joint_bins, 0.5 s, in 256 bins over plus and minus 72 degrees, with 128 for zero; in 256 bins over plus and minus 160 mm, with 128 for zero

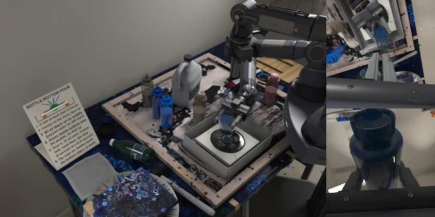R joints 30 96 53 112 133 25 116, 435 165 980, 38 92 0, -92 38 0, 58. L joints -14 16 10 85 -21 88 55, 430 154 1210, 0 0 -100, -47 88 0, 7. Torso joints 581. Base. Camera 483 1144 1854, 15 -75 -64, -98 -20 0

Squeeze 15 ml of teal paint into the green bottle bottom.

128 128 128 128 128 128 128 122 128 128 128 128 128 128 128 0 128 128 128 128
